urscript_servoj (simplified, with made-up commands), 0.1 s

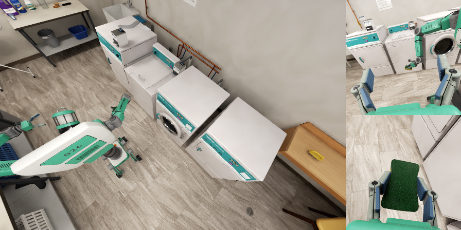R joints 73 47 46 107 -3 69 134, 478 -383 645, 72 -25 -64, -33 -94 0, 53. L joints 154 44 14 115 45 -57 59, 442 186 1180, 3 -99 -15, -100 -3 2, 116. Torso joints 292. Base. Camera -615 -324 2276, 25 -37 -90, -68 -73 11
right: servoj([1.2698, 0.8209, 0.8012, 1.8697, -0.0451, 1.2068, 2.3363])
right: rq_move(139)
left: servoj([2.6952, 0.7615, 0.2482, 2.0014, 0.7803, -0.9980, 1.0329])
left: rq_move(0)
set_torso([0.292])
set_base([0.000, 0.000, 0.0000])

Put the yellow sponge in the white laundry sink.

right: servoj([1.2697, 0.8209, 0.8012, 1.8705, -0.0458, 1.2080, 2.3364])
right: rq_move(141)
set_base([0.058, -0.001, -0.0019])
